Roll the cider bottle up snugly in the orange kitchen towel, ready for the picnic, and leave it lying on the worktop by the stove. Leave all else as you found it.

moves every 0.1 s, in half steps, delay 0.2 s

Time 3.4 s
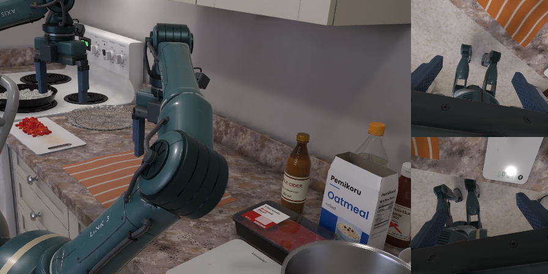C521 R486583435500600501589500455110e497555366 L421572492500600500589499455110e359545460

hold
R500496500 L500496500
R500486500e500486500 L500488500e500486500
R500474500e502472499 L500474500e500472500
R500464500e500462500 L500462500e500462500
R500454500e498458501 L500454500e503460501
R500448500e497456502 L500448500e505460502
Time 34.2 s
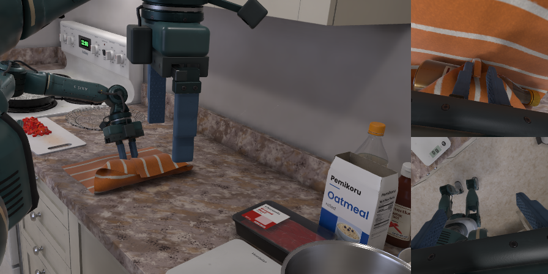C521 R491545367501600500532500405110e450517310 L452641550529589463579500562028e371576537

L498484501504500503500
L496462505508500507500
L493434508516500512500
L492414511521498518526
L497416504525486516500
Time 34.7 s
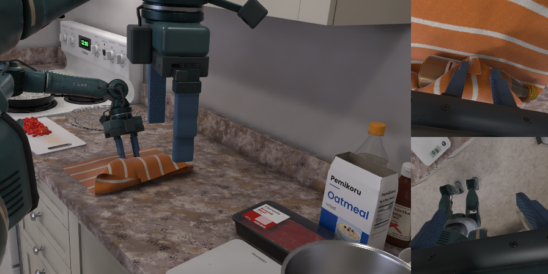C521 R491544367501600500532500405110e450517310 L451633551524592469579500561035e370575537

L506432494526468511500
L513460486524452503500
L518482479520442496500
L519492473519438494500
L519494473521436493500
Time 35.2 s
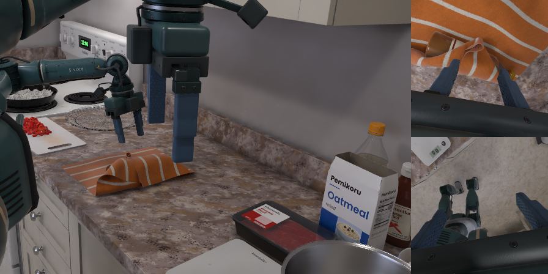C521 R491545367501600500532500405110e450517310 L453618549522598499554489584061e368575536

L519496473520436491500
L518498471520436491500
L518502470521436493500e542472506
L518508467521434493500
L517510465520434491500
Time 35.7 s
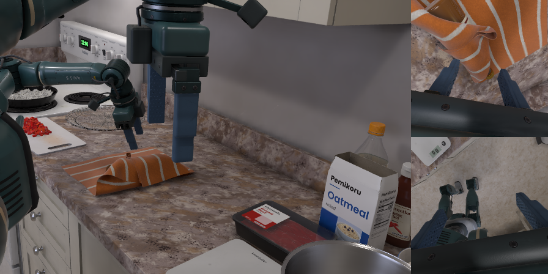C521 R491544367501600500532500405110e450517310 L458617541519593532496468595061e374572538

L516512463520436491500
L513508470517446493500
L510506476513460495500
L504504486507478496500
L503502496502492499500
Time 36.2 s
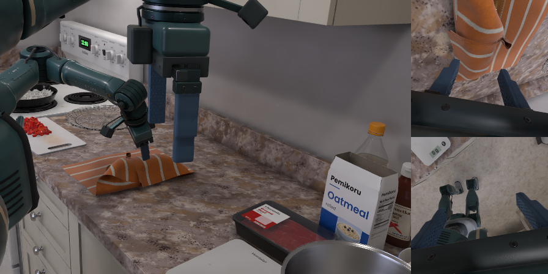C521 R491545367501600500532500405110e450517310 L462619533502584554448455572061e395564537

L500500500
hold
L498502501
L495520507501500502500
L488546516505500504500
L484558520507500505500e501516502
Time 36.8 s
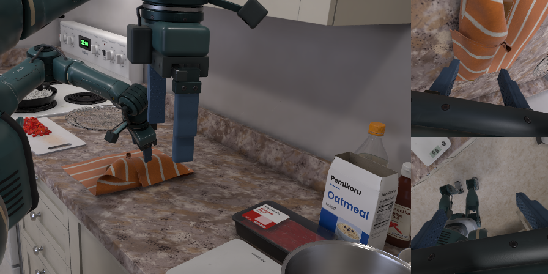C521 R491545367501600500532500405110e450517310 L462620533501583555445454570061e396564537

L482558521e492512502
L485546518501500502500
L491532512500500500500
L493516508492500493497
L491506509481500486509
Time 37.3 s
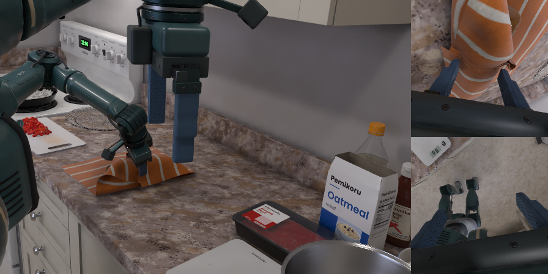C521 R491544367501600500532500405110e450517310 L458634538498581558447450568062e395568538

L487506514470500478500
L485504518462500473500
L483506519457500469500
L484506520456500465500
L482506521453500464500
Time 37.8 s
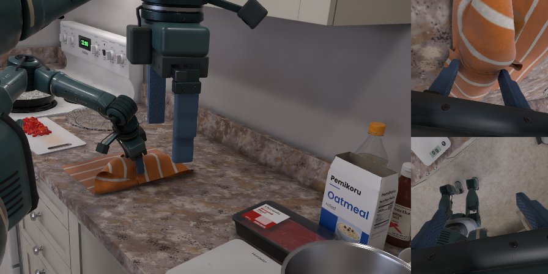C521 R491545367501600501532500405110e450517310 L455634541514591538440477577062e373575537

L482508521453500464500
L484508520455500468500
L485510518458500470500
L485510515465500474500e466526480
L489508513472500479500
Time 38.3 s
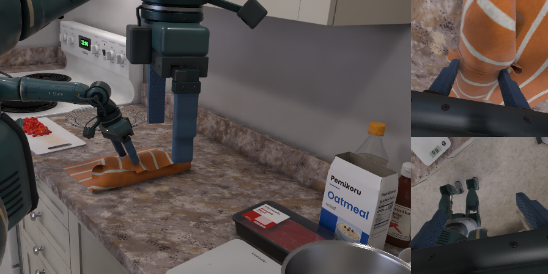C521 R491545367501600501532500405110e450517310 L451634547544590499441530575062e353583530

L493502508483500486500
L494494506
L493480508502500503500
L491464512509500509500
L493458508519502514500
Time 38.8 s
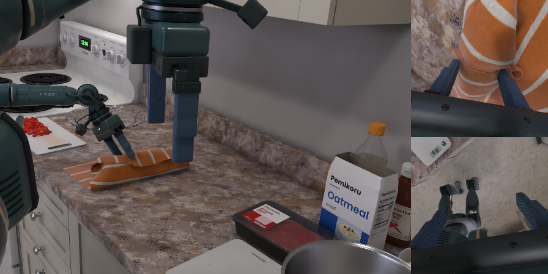C521 R491545367501600500532500405110e450517310 L448633550556581484446550568061e349586528

L498458505528500521500
L503466498532500525500
L507472492537500530500
L512478484541500532500
L516482480543500533500
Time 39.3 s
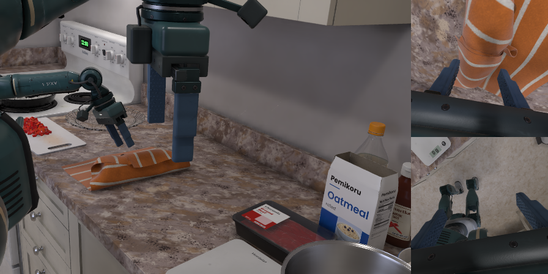C521 R491544367501600500532500405110e450517310 L448623551540592505440522577061e355582532

L521488472545500537500
L525494468546500538500
L525498470541500532500e603460516
L520500475532500525500e589462508
L510500485519500514500
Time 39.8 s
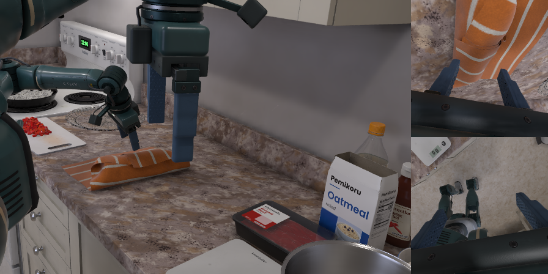C521 R491544367501600500532500405110e450517310 L453619544508589544441468575061e379572538

L503502494
hold
hold
L505536493520500516500
L508570489541500532500
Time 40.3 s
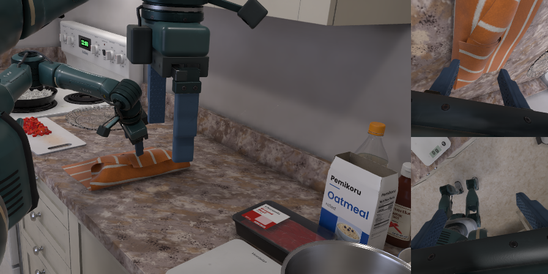C521 R491544367501600500532500405110e450517310 L455619541501583555445454570061e385569538

L497570504537500530500
L485554522525500520500
L479538523512500509500
L485524515
L492510511489502492500
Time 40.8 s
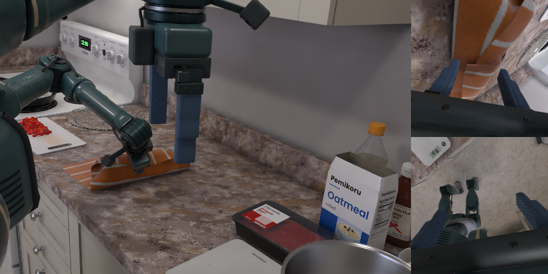C521 R491545367501600500532500405110e450517310 L454634543484564575457427554061e402571537

L491504509478502485500
L491502512472500479500
L490502515468500475500
L489500513462500473500
L488500516461500471500
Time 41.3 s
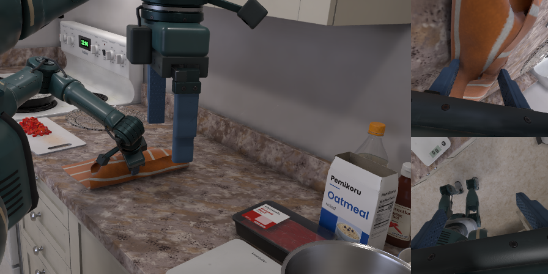C521 R491545367501600501532500405110e450517310 L451635547493576565450441563062e386573539

L486502519457500469500
L484502520455502463500
L482502521452500463500
L481502524452500463500e423536467
L481506524449500462500
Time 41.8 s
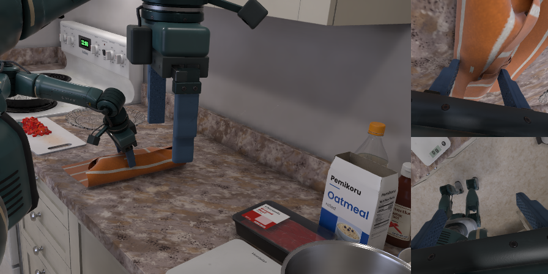C521 R491545367501600501532500405110e450517310 L447634551519593532439485578062e360579534

L481506524448500460500
L481508527450500459500
L481510527450500459500e477528483
L480510525449498462500e490526490
L478510526457498467500e504520500
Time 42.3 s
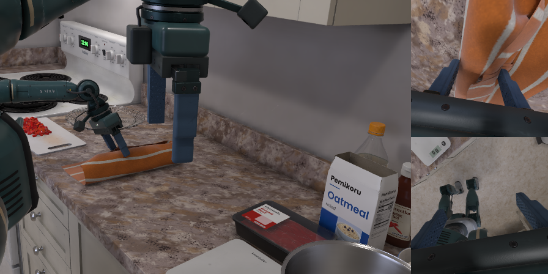C521 R491545367501600501532500405110e450517310 L443635557553584488445545571062e348587527

L477508529475500480500e504512500
L476506531495500496500
L476504531512500509500
L475504530524500519500
L477504529525500520500
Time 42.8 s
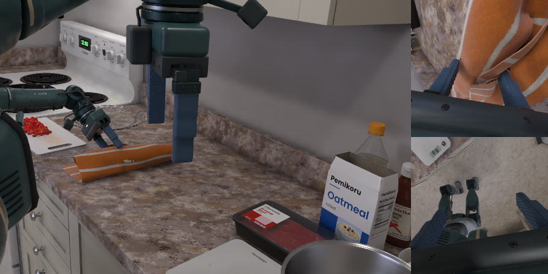C521 R491545367501600501532500405110e450517310 L437635564568567469456570556062e349589527

L478504526525500520500
L483504523522500520500
L484506520521500518500
L486506517519502514500
L490504515516500512500
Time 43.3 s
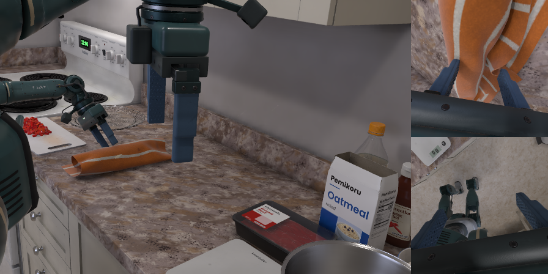C521 R491545367501600500532500405110e450517310 L431634572555582485446549568061e348586527

L494500510509500509500
L497490506
L495474507505500504500
L493458508511500508500e500500500
L497454504520500516500e504498503
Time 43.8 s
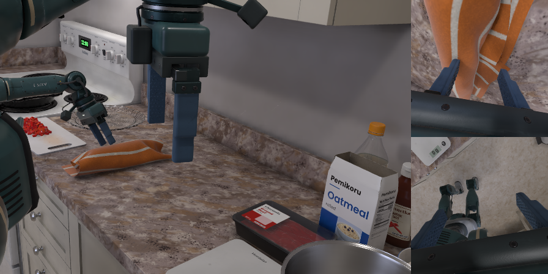C521 R491545367501600500532500405110e450517310 L429632575549587493443538573061e348585527

L504456495532500525500e505490504
L517464481543500531500e508484507
L527474467544500535500e518482513
L541482450549500539500e543476524
L548490439550500541500
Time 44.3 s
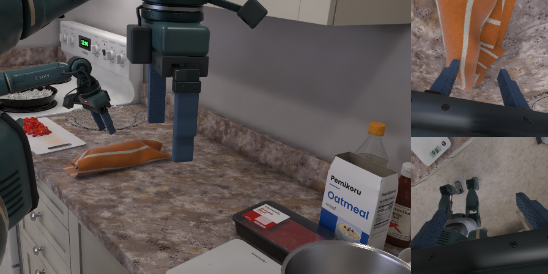C521 R491544367501600500532500405110e450517310 L430621573529594519438503579061e350583529

L548496442543500533500
L536502453531500524500
L519502473517500514500
L505502493505500504500
L500502500
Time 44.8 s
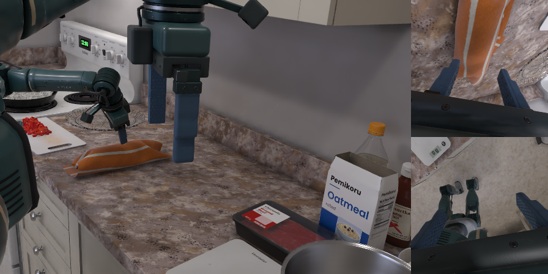C521 R491545367501600500532500405110e450517310 L442619559502584554445456570061e367576536

hold
L502506499504500503500
L505536493521500518500
L508566489538500532500
L497568504538500532500
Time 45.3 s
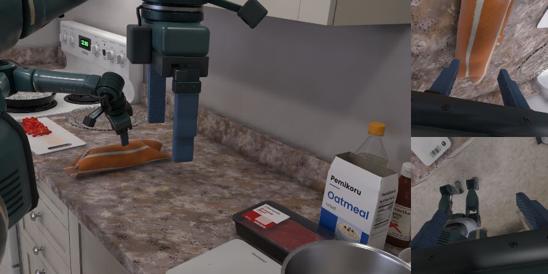C521 R491544367501600500532500405110e450517310 L442621558498582558446451568061e371575537

L483552523528500521500
L481536524514502508500
L486524517503502501500
L490510510489500492500
L490506510478500485500
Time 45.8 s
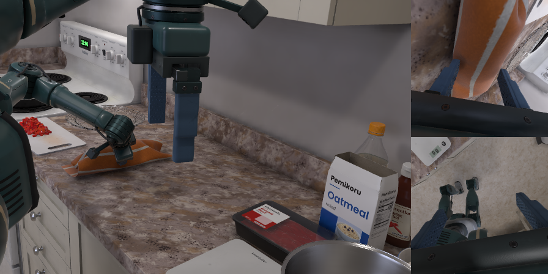C521 R491544367501600500532500405110e450517310 L440635561484562577458426552062e380577538

L490506515470500478500
L488506516462500473500
L486506517458500470500
L486506519455502468500
L485506522452502463500e428520469
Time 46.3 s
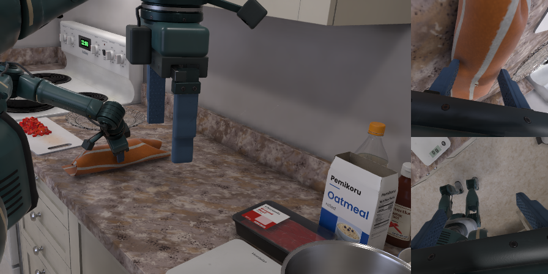C521 R491545367501600501532500405110e450517310 L437634565496580560447447566062e364577535

L485506522451500461500e435526470
L484508520448500460500
L485508522448502460500
L483508523448500460500
L483510523448500460500
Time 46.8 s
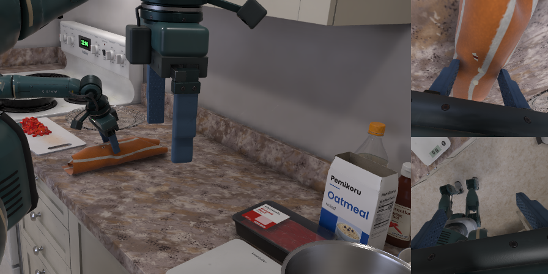C521 R491545367501600501532500405110e450517310 L432634570527594521438500579062e349582528

L485510522454500462500e502518499
L487510521458500466500
L488512520460500469500
L489512517464500472500
L490512515470498475500
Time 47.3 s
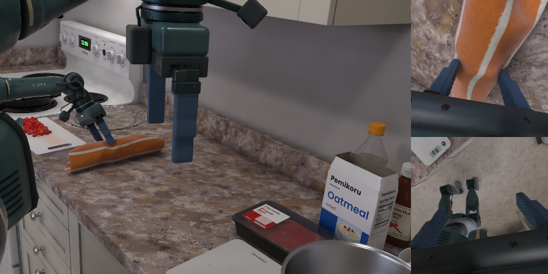C521 R491544367501600501532500405110e450517310 L428635576557580481448553567062e350585529

L492510514478498480500
L493504513487498489500
L495496512499500498500
L493482516508500507500
L488468520516500512500
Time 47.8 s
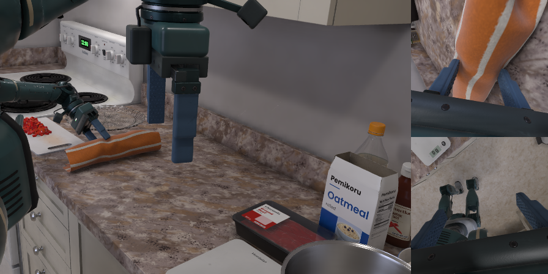C521 R491545367501600501532500405110e450517310 L425635579570562465459575552062e356583532

L490456515522500515500
L496448505526500518540
L497442495528500521540
L495442487530500525540
L495440478532500525538
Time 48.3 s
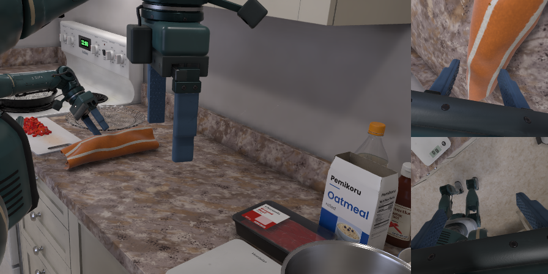C521 R491544367501600500532500405110e450517310 L423624582560577478450558564067e351583529

L494440469535500526500
L495438462537500530500
L495438457537500530500
L499448462531500524500
L500462470524500519500
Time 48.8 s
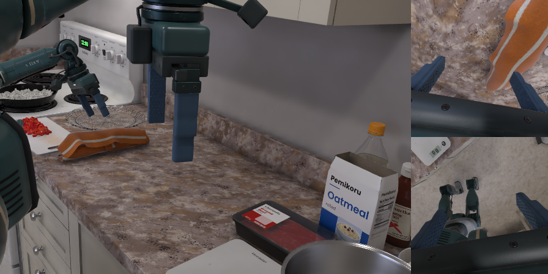C521 R491544367501600500532500405110e450517310 L421607574538592507439519577110e345582526

L500482484
L502496495502502503500
hold
hold
hold
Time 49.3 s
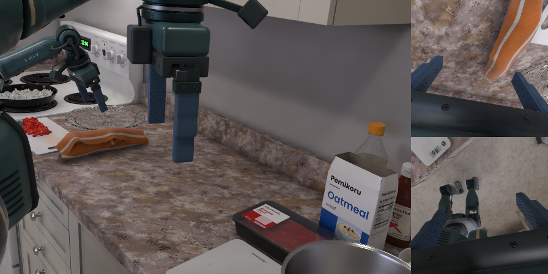C521 R491544367501600500532500405110e450517310 L421600569527594521438500579110e346581527

hold
L500500500
hold
hold
hold
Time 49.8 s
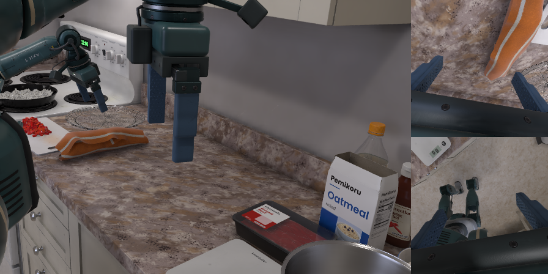C521 R491544367501600500532500405110e450517310 L421600568527594521438500579110e346581527

hold
hold
hold
hold
hold
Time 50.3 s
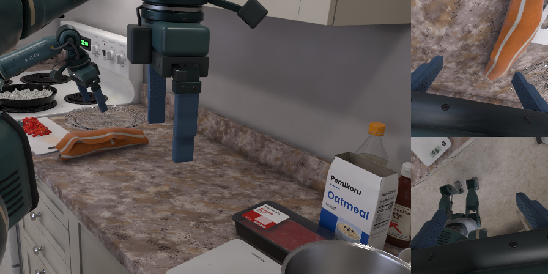C521 R491544367501600500532500405110e450517310 L421600568527594521438500579110e346581527

done
